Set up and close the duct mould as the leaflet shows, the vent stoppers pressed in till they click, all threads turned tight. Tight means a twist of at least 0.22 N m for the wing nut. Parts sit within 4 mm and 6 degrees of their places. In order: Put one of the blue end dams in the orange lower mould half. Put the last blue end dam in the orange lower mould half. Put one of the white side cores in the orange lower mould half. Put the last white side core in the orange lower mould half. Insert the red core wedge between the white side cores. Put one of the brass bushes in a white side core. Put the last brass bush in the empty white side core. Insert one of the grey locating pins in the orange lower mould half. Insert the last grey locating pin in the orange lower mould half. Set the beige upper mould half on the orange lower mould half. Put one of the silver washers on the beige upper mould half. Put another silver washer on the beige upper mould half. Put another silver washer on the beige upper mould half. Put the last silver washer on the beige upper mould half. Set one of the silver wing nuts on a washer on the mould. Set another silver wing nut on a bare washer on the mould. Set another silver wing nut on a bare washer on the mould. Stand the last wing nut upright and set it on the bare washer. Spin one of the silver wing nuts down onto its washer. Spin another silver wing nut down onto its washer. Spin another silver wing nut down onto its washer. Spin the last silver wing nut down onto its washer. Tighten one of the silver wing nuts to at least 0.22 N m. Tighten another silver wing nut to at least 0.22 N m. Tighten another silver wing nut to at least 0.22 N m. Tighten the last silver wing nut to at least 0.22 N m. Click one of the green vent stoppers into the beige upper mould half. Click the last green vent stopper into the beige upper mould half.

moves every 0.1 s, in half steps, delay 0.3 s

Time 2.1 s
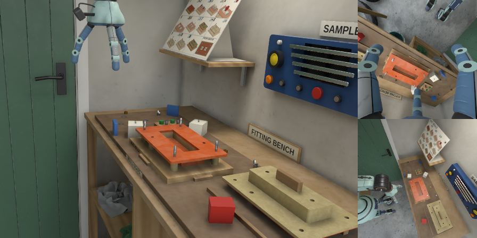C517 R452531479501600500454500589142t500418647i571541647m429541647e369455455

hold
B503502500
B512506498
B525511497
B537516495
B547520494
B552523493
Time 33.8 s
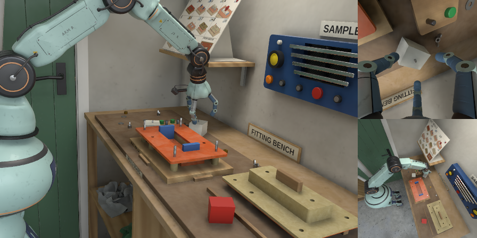C517 R525595578513595528539469587083t500450646i543525647m457525646e452491526

R500512500
hold
hold
Rt500505500i496498500m504497500
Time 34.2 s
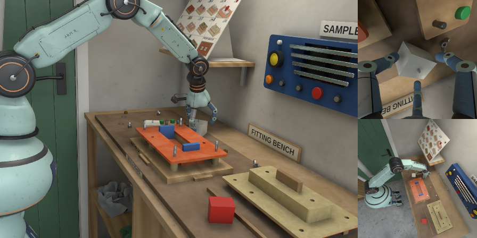C517 R525602579513595528539469587083t500450646i543525647m457525646e453494527

hold
Rt500505500i496498500m504498500
Rt500505500i496498500m504498500
Rt500505500i496497500m504498500
Rt500499500i496497500m504498500
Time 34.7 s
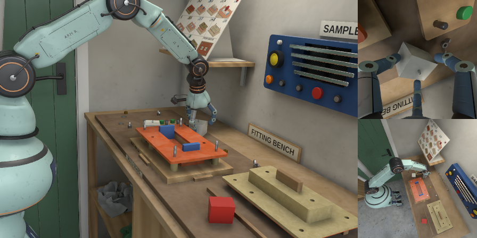C517 R525602579513595528539469587075t500455647i540523647m460523646e453494527

Rt500498500i496497500m504498500
Ri495498500m504498500
Ri495498500m504498500
Ri500501500m501500500
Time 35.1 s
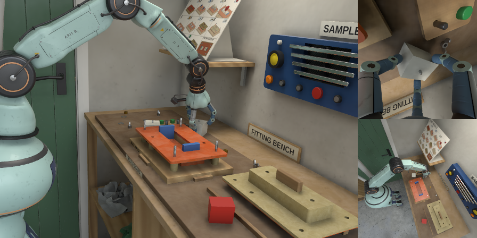C517 R525602579513595528539469587067t500456647i535520647m465520646e453494527

Rt500506499i493496498m507496498
Rt500514497i483491494m517491495
Rt500521494i474485489m526485490
Rt500521494i472485488m528485489
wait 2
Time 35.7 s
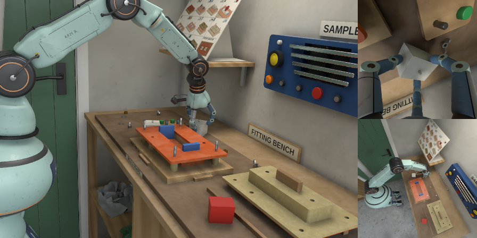C517 R525602579513595528539469587060t500460646i533518646m467518646e453494527

R500490500
R498476498
R492452497
R485430492i472488489m527487489
R478406484500498500500
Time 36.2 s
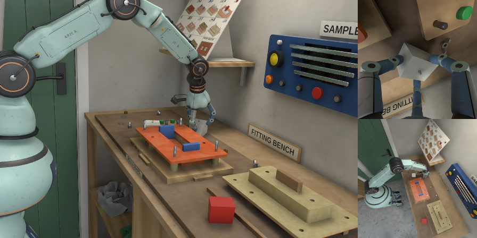C517 R525600579513595528539469587059t500461646i533517646m468517646e452493527

R472396471500492500500
R462416443498476498500
R455446414496458497500
R453478397496448497500i471488489m528488489
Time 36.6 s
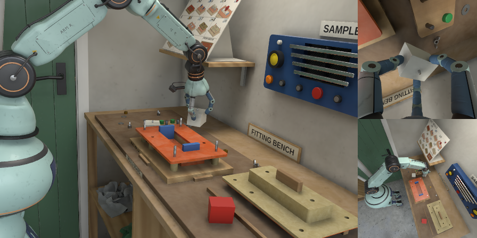C517 R521584576513595528538469587059t500461646i532517646m468517646e444481522

R453496387499444496500
R451506385501442496500
R453506387501444496500
R456506394501446496500
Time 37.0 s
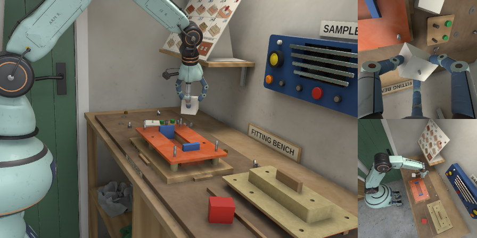C517 R512575557506595529508470595058t500462646i532517646m468517646e436471511

R460508407501452496500
R472520435500466498500
R487528468500484500500i471489488m529489488
R496522489
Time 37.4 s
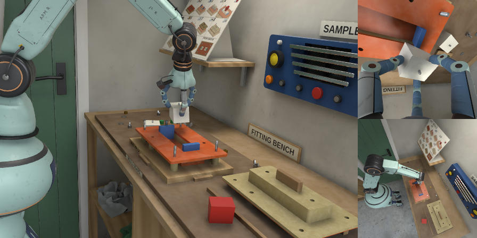C517 R501576534498595531468470590058t500462646i532517646m468517646e432467502

R500506498
R500500500498500500500
hold
hold
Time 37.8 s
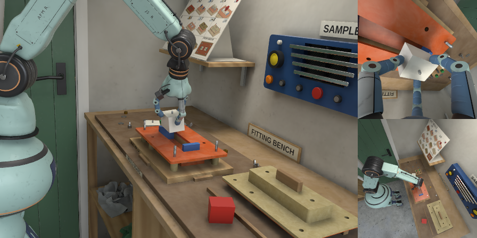C517 R499580527495595531458470585058t500462645i532518646m468518646e434467501

R500514502494500497500
R500526502491500494500t500517495i470489488
R500524502492500497500
R500516502
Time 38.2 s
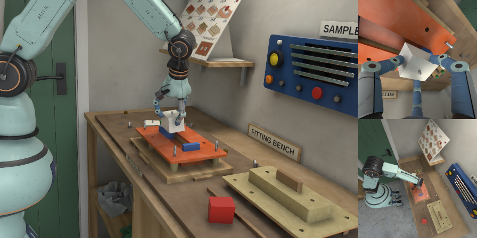C517 R499581527495595530458471586058t500462645i532518646m468518646e434468501

R500512500
R498508498
R496504497
R496502497
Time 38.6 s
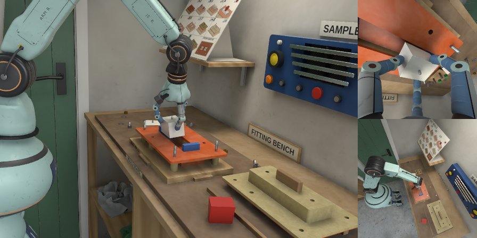C517 R499586528497597526457475587058t500462645i532518646m468518646e436469503

R498504500500500502500
R502508500497500506500t500516496i469490488m530489488
R506510503496500510500
R508508503494500511500
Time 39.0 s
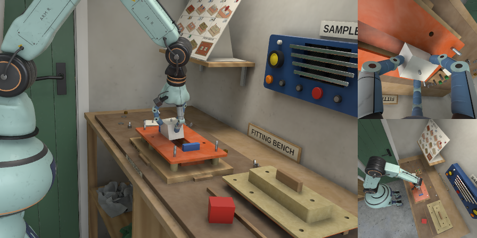C517 R498587527497597526457475587058t500462645i532518646m468518646e436469503

R506504503496500510500
hold
R500498500500500500500
hold
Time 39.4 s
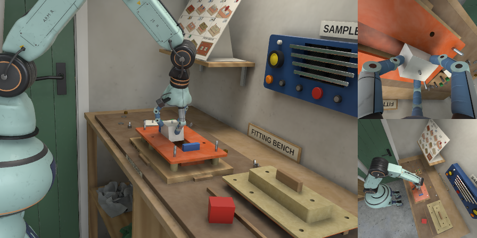C517 R499589528490597523459475588058t500462646i532518646m468518646e440472504

R500502500
R500512500
R500522500
R500524500
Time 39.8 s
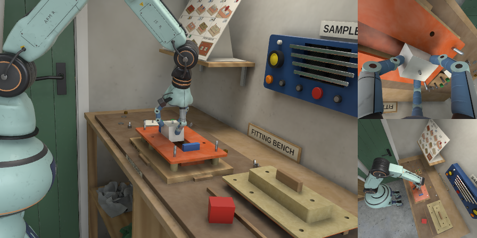C517 R499589528490597523459475588058t500462646i532518646m468518646e441472504

R500520500t500511497i478491492m522491492
R500510500t500504499i492497498m508497498
Rt500499500i501501500m499500500
Rt500497500i502501500m498501500
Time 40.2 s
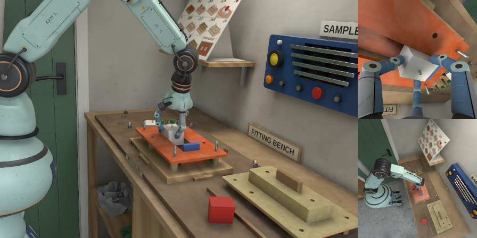C517 R499594528489597523459475588058t500462646i532518646m468518646e443474504

Rt500495500i503502500m496502500
Rt500492500i506504500m494504500
Rt500495500i506504500
Rt500498500i504502500
